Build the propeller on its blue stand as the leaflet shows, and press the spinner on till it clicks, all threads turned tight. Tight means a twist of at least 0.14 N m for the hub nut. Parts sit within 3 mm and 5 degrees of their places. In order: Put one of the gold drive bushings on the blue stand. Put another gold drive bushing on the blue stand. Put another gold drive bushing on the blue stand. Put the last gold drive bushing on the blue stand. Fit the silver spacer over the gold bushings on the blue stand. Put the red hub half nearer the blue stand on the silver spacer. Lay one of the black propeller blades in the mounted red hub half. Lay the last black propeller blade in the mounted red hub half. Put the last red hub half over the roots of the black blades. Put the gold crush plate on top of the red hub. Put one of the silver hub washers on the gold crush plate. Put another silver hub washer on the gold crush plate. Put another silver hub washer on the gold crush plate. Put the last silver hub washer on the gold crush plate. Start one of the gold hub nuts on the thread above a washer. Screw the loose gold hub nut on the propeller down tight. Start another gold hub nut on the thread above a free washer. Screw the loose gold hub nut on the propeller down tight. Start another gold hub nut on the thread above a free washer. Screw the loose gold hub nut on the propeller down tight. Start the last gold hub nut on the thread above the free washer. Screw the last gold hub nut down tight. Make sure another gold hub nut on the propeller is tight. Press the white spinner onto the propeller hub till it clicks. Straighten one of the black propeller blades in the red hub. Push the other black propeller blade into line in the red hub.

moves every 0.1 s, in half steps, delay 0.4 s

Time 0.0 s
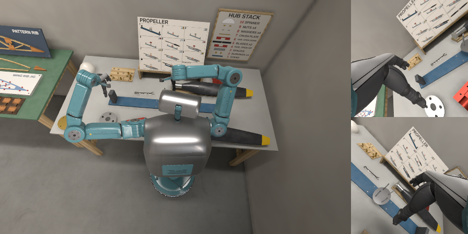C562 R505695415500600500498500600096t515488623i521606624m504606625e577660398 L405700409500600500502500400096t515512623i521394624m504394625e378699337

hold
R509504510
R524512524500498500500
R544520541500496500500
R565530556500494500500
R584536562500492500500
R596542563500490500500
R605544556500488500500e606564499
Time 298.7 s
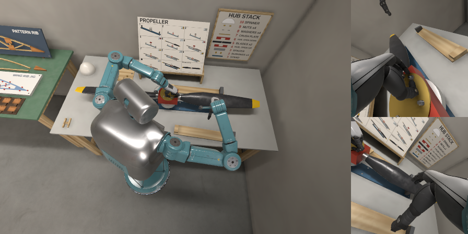C562 R565726387500600500533500594096t515478618i521615618m504617620e577712303 L504757431499600500400500508012t517473607i517434608m507457572e413694458

L498458501e493470496
L493450506500498500500
L486450515500496500500
L467456535500490500500
L447456560500482500500
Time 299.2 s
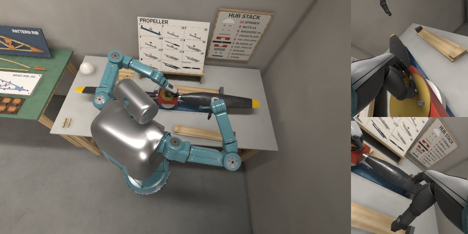C562 R565726387500600500533500594096t515478618i521615618m504617620e577712303 L504755431500600500400500508013t517473607i517434608m507457574e413693458

L428458578500476500500
L418462588500470500500e405494489
L414468589500464500500e405494483
L415474591500462500500
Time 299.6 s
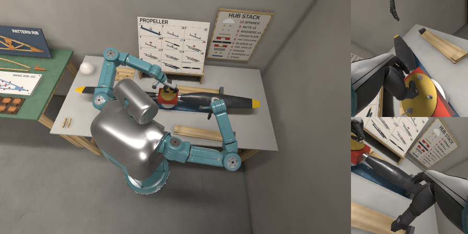C562 R565726387500600500533500594096t515478618i521615618m504617620e577712303 L500745435500600500400500504014t517474607i517433608m507457574e407688458

L413476591501458502500
L411482592501456502500
L411486594501454502500
L411490594501452502500e444510475
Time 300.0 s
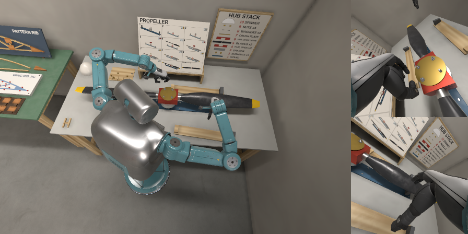C562 R565726387500600500533500594096t515478618i521615618m504617620e577713303 L483737453501600500402500482014t517474607i517433608m507457574e386687456

L411496592501450502500e453508477
L411502592500448500500
L411510592502448501500
L411518592502450501500
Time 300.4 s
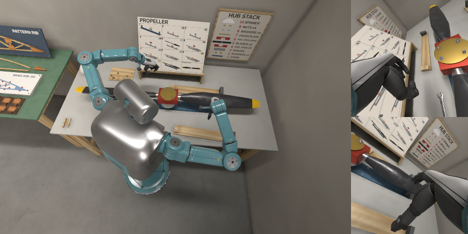C562 R565726387500600500533500594096t515478618i521615618m504617620e577712303 L464732473500600500413500451014t517474607i517433608m507457574e370690451

L412530589501450502500
L415542586501450502500
L420558581502452501500e494514495
L426572574502454501500e501510502
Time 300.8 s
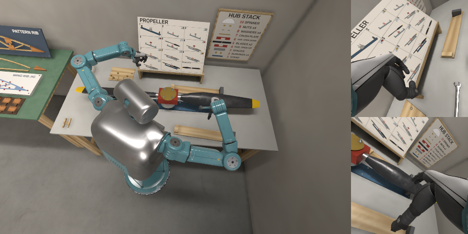C562 R565726387500600500533500594096t515478618i521615618m504617620e577712303 L444733493500600500437500422014t517474607i517433608m507457574e361693446

L436588563502456499500
L447604554502460499500
L458616542501464502500
L470620532501468502500
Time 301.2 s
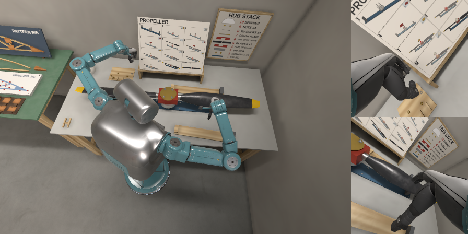C562 R565726387500600500533500594096t515478618i521615618m504617620e577712303 L425741511500600500469500405014t517474607i517433608m507457574e358697445

L483618520502472501500e536524523
L493608511502478499500e538524522
L499584504502486499500e532522517
L500558500500492500500
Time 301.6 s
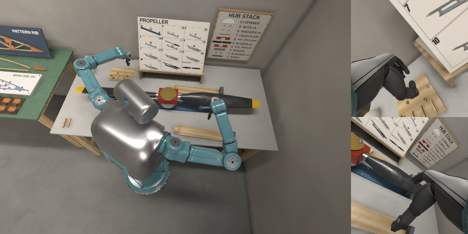C562 R565726387500600500533500594096t515478618i521615618m504617620e577712303 L413763523500600499499499400014t517474607i517433608m507457574e361701447

L502530499
L500510500
hold
hold
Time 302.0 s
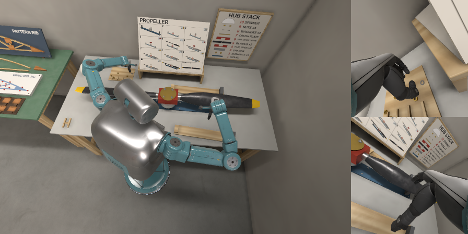C562 R565726387500600500533500594096t515478618i521615618m504617620e577712303 L410785526500600500517500401014t517474607i517433608m507457574e369706452

L504518499
L508534498
L506540498
L502538499
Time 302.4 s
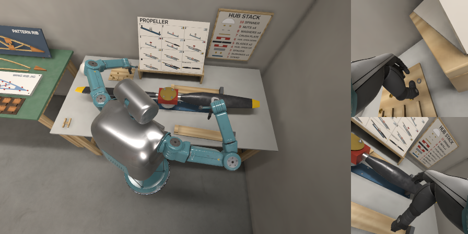C562 R565726387500600500533500594096t515478618i521615618m504617620e577712303 L410789526500600500518500402014t517474607i517433608m507457574e370708452

L502530499
L500520500
L500512500
hold
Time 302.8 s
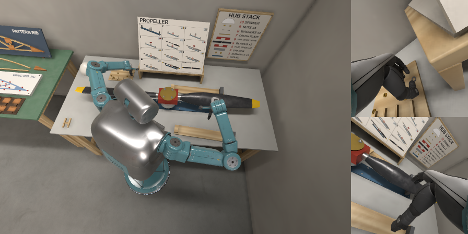C562 R565726387500600500533500594096t515478618i521615618m504617620e577712303 L411795526500600500518500402014t517474607i517433608m507457574e373710453

L500508500i500499501
hold
Lt500497500i500502501
Lt500495500i500504501
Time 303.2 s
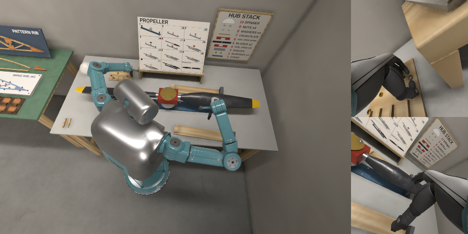C562 R565726387500600500533500594096t515478618i521615618m504617620e577712303 L411798526500600500518500402013t517473606i517433607m507457574e374712454

hold
Li500504501
Li500504501
Lt500498500i500504500
Lt500498500i500504500
Lt500497500i500504500
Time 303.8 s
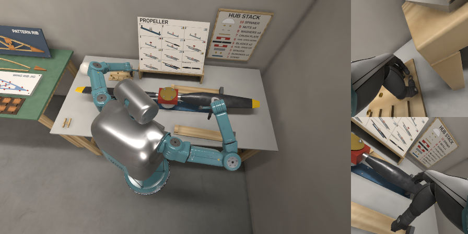C562 R565726387500600500533500594096t515478618i521615618m504617620e577712303 L411798526500600500518500402008t517469606i518436607m507457574e374712454

Lt500497500i500504501
Lt501501500i500499501
Lt501500499i500501499
Lt501497498i501503498m500500497
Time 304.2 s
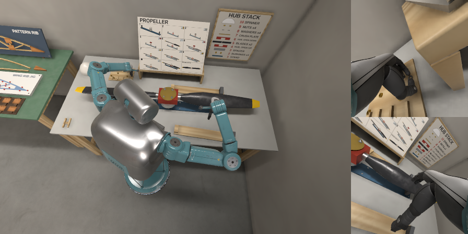C562 R565726387500600500533500594096t515478618i521615618m504617620e577712303 L411798526500600501518500402004t517467606i518440607m507457574e374712454

Lt501495498i501505498
Lm500500497
Lm500500497
Lm500500497
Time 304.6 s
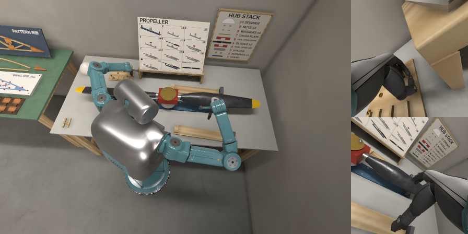C562 R565726387500600500533500594096t515478618i521615618m504617620e577712303 L411798526500600500518500402003t518467606i518440607m507457574e374712454

Lm500500497
L499506498
L499500498m500500497
L499490498
L499474498
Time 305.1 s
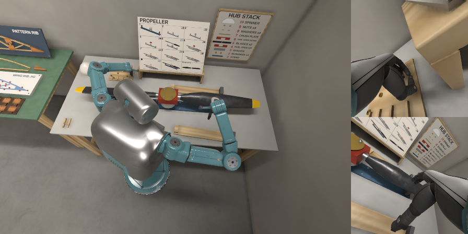C562 R565726387500600500533500594096t515478618i521615618m504617620e577712303 L411798526500600500518500402003t518466606i519440607m507457569e374712454

L502456499t500495498i501505498m500499498
L501434498500508500500
L505416494500518500500e464464484
L509402487500526500500t500494497i500505498m500499499e458464479
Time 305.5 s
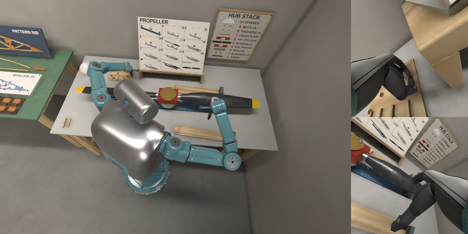C562 R565726387500600500533500594096t515478618i521615618m504617620e577712303 L411798526500600500518500402003t518466606i519441607m507457566e374712454

L518396478500534500500e457468475
L529400466500542500500
L538408453500548500500
L547420442498552501500
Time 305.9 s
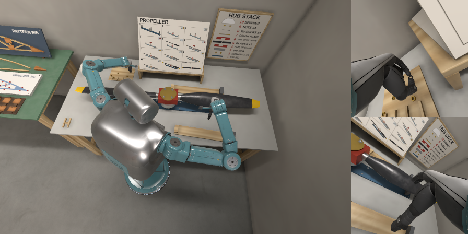C562 R565726387500600500533500594096t515478618i521615618m504617620e577712303 L412782525500600500509500400003t518467606i519441607m507456564e368707451

L555430433498556501500
L563444427498560501500
L566456422498562501500
L569468417498564499500
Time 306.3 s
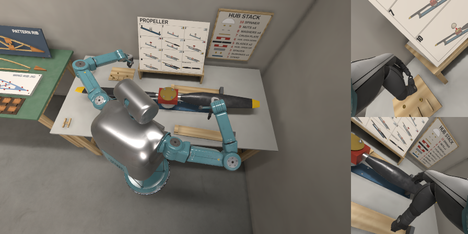C562 R565726387500600500533500594096t515478618i521615618m504617620e577712303 L417763518500600501482501402004t518466606i518441608m507455563e359701445

L570476414498566499500
L572482413498566499500e514486512
L574488413498566501500e524484518
L574492413498566501500e532484524
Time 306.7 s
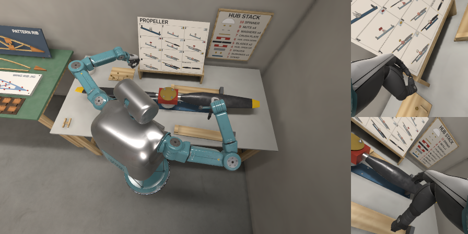C562 R565726387500600500533500594096t515478618i521615618m504617620e577712303 L432749500499600501437500422004t518466606i518441608m507455563e355700442

L574498413498566499500e540486528
L574500413498564499500e549486529
L574504413498562499500e558488533
L574506413498558499500e564488531
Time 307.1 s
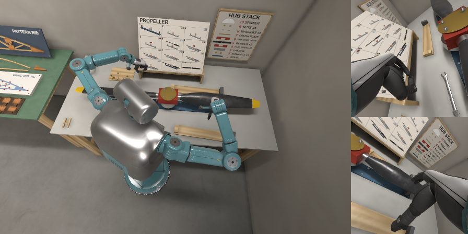C562 R565725387500600500533500594096t515478618i521615618m504617620e577712303 L445745484500600501410500456004t518466606i518441608m507455563e358698444

L572508413500554500500e572492531
L571508412500550500500e580490528
L571510412498546501500e583494525
L569510417498540499500e585498520
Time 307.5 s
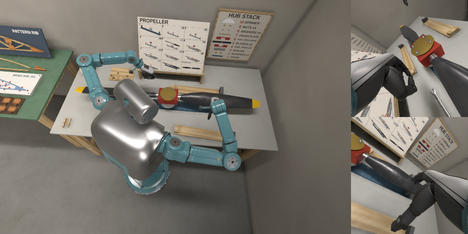C562 R565726387500600500533500594096t515478618i521615618m504617620e577712303 L463745463500600500400500508004t518466606i518441608m507455563e368695450

L564512422499534498500e584500514
L552510438499524498500e569500508
L535506456500514500500e549500504
L516502478500506500500e523500501
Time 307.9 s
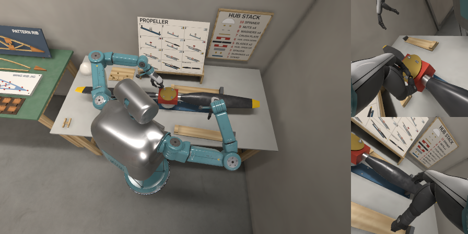C562 R565726387500600500533500594096t515478618i521615618m504617620e577712303 L479747444500600500410500543004t518466606i518441608m507455563e385693456

L506500492e506500500
hold
L498502501499500498500
L499502502
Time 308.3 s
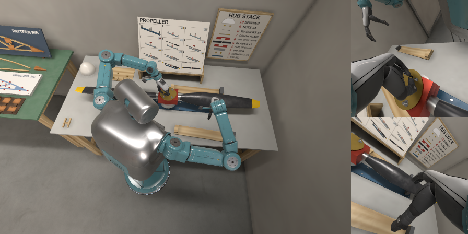C562 R565726387500600500533500594096t515478618i521615618m504617620e577713303 L488749432500600500418500557004t518466606i518441608m507455563e400692459

hold
L500500500
L498508501
L496516501
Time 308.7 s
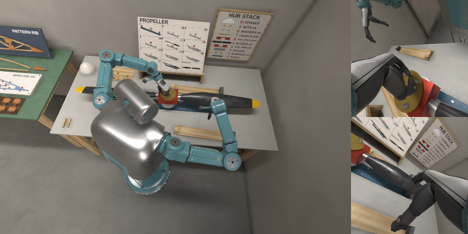C562 R565726387500600500533500594096t515478618i521615618m504617620e577712303 L489749432501600500418500557004t518466606i518441608m507455563e400693459

L496520501t500495498i501506497
L498518501
L500512500
hold
L500502500
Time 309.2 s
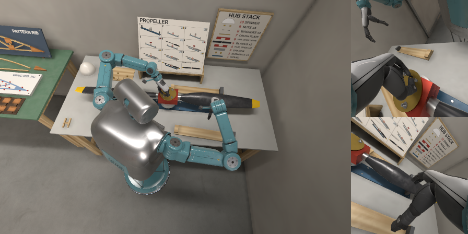C562 R565726387500600500533500594096t515478618i521615618m504617620e577712303 L488751432501600500418501557004t518466606i518441608m507455563e400694459

L498502499
L499502498
L501502498
hold
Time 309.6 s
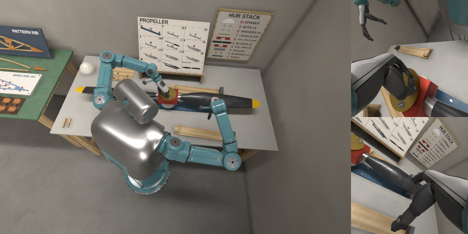C562 R565726387500600500533500594096t515478618i521615618m504617620e577712303 L488753432501600500418501557004t517467607i518441607m507455563e400695459

L504502499
L503502503
hold
L497500503
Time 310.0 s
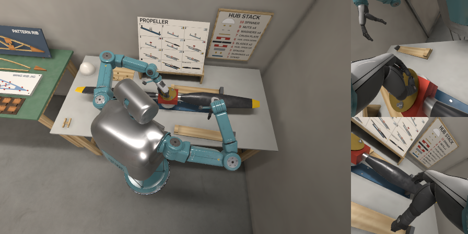C562 R565726387500600500533500594096t515478618i521615618m504617620e577712303 L488754432501600500418501557004t517467607i518441607m507455563e400695459

hold
L496502501
L496502499
L498502499
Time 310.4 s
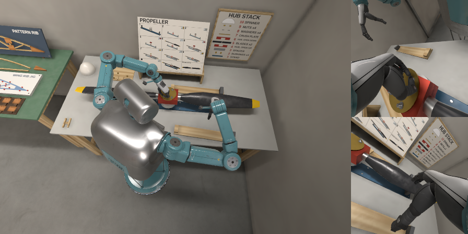C562 R565726387500600500533500594096t515478618i521615618m504617620e577712303 L489754432501600500418501557004t517467607i518442607m507455563e400695459

L500504500
hold
L501506502
L501510502
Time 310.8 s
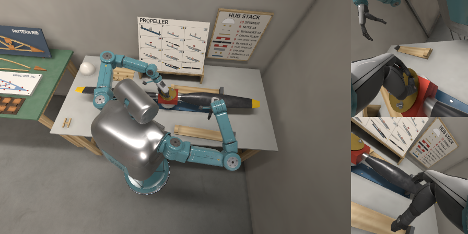C562 R566726387500600500533500594096t515478618i521615618m504617620e577712303 L488754432501600500418501557003t518466607i518441608m507455563e400695459

L498514501
hold
L498504501
Le504492499
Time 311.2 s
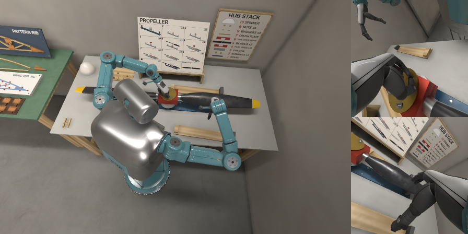C562 R565726387500600500533500594096t515478618i521615618m504617620e577712303 L488755432501600500418501557003t517466607i518441608m507455563e400696459

hold
hold
Lt501496498i501505498
Lt500499499i500502499
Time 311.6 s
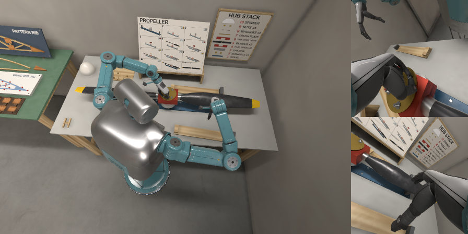C562 R565726387500600500533500594096t515478618i521615618m504617620e577712303 L488756432501600500418501557003t517466607i518441608m507455563e400697459

Lt500501500i500499500
Lt500502500
Lt500503501i500498500
Lt500503500i500497500
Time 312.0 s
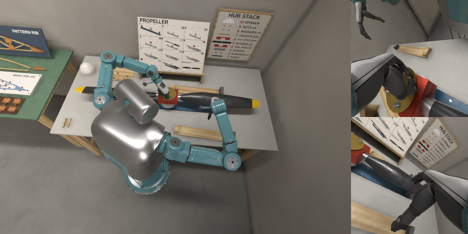C562 R565726387500600500533500594096t515478618i521615618m504617620e577712303 L488757432501600500418501557003t518466607i518441608m507455563e400696459

Lt499505500i499494500m500501502
Lm500501505
Lt500503500m500500506
Lm500500506
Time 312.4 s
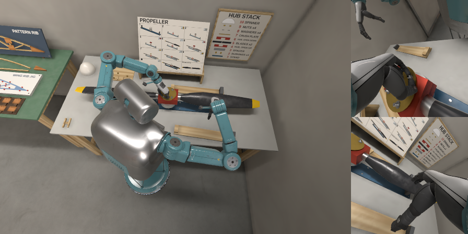C562 R565726387500600500533500594096t515478618i521615618m504617620e577712303 L488757432501600500418500557005t518467606i518440608m507455563e400696459

Lm500500506
Lm500501505
hold
hold
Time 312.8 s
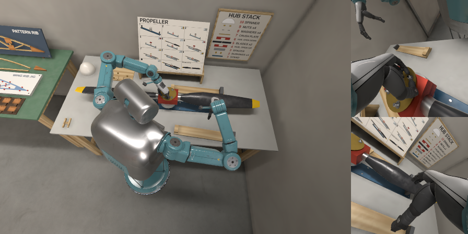C562 R565726387500600500533500594096t515478618i521615618m504617620e577712303 L488757432501600500418501557013t517473606i517434608m507456568e400696459

L500478500
L498454501
L493438504500496500500
L482432516500492500500
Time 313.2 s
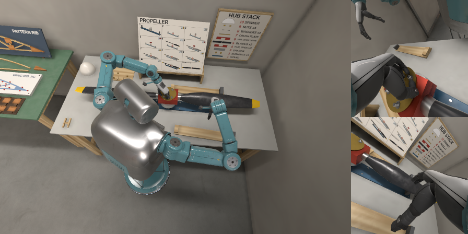C562 R565726387500600500533500594096t515478618i521615618m504617620e577712303 L488757432501600500418501557013t517473606i517434608m507456574e400696459

L455436539500484500500
Re500500500 L428446559499476502500e413484482
L409462573499470502500e394498475
L401476580500466500500e394508467
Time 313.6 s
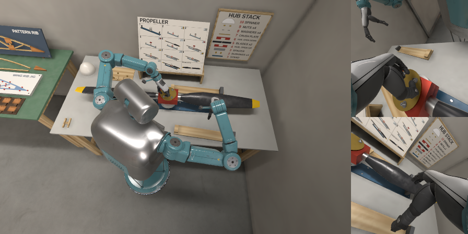C562 R565726387500600500533500594096t515478618i521615618m504617620e577712303 L488748432501600500417501556013t517473606i517434608m507457574e399692459

L398488583500462500500
L397496581501460502500
L397502579501456502500
L397506579501452502500
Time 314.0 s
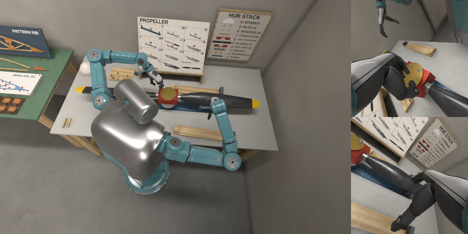C562 R565726387500600500533500594096t515478618i521615618m504617620e577712303 L474737444501600500409501542013t517473606i517434608m507457574e381690455

L395510580501450502500
L394514578501448502500
L393518576501448502500
L393520576501448502500
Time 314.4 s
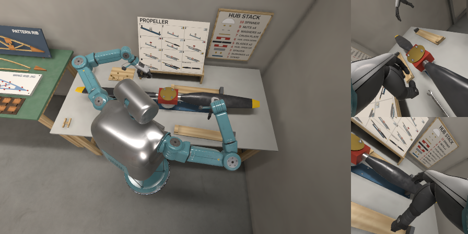C562 R565726387500600500533500594096t515478618i521615618m504617620e577712303 L451735461501600500401501513013t517473606i517434608m507457574e360696446

L395524574500446500500
L394528572500446500500
L394532572501448502500e480520468
L396538569501450502500e486520475
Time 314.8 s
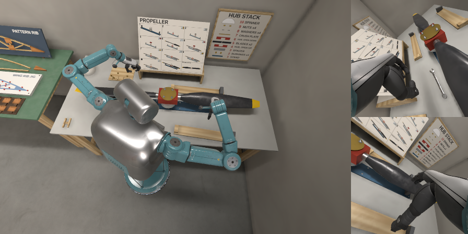C562 R565726387500600500533500594096t515478618i521615618m504617620e577712303 L428738478501600500403501475013t517473606i517434608m507457574e346703434

L399546568501452502500e490514482
L401552566501452502500e494506487
L401562561501454502500e498506492
L407572557502458501500
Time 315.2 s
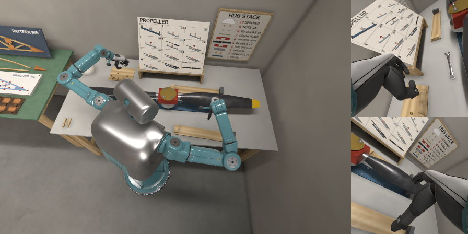C562 R565726387500600500533500594096t515478618i521615618m504617620e577713303 L405744493501600500421500439013t517473606i517434608m507457574e340708426

L418586552502462501500
L430598544502466501500
L447602533502472501500
L465600521502476501500
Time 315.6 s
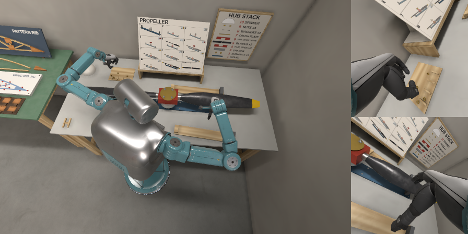C562 R565725387500600501533500594096t515478618i521615618m504617620e577712303 L383755507501600499447499415013t517473606i517434608m507457574e338710423

L483582512501484502500
L495558506500492500500
L501530502502496499500
L501510502
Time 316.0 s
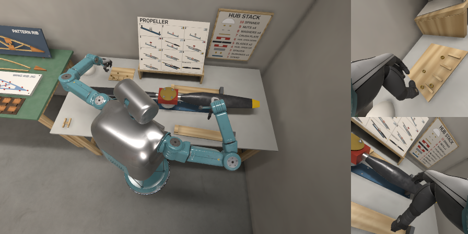C562 R565726387500600500533500594096t515478618i521615618m504617620e577712303 L368772516500600499468500405013t517473606i517434608m507457574e341709426

L500502500
hold
L500502500500502500500
L501506502498508501500
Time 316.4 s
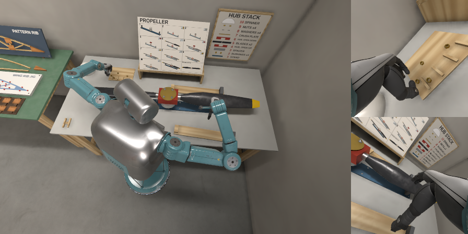C562 R565726387500600500533500594096t515478618i521615618m504617620e577712303 L365788518500600500479500402013t517473606i517434608m507457574e344709431

L501512502498516501500
L501518502501526502500
L499522502501528502500
L497530503500522500500
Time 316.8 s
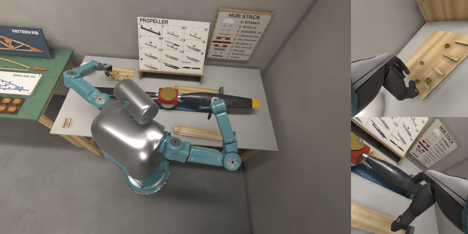C562 R565726387500600500533500594096t515478618i521615618m504617620e577712303 L365789518500600500478500402013t517473606i517434608m507457574e344709431

L499536502500514500500
L501530502
L501522502
L500512500
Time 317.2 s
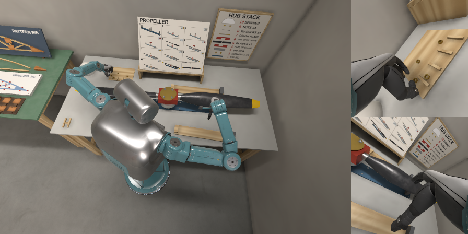C562 R565726387500600500533500594096t515478618i521615618m504617620e577712303 L365792518499600499463499407013t517473606i517434608m507457574e347709435

hold
L499506498i500499501
hold
Lt500497500i500502501
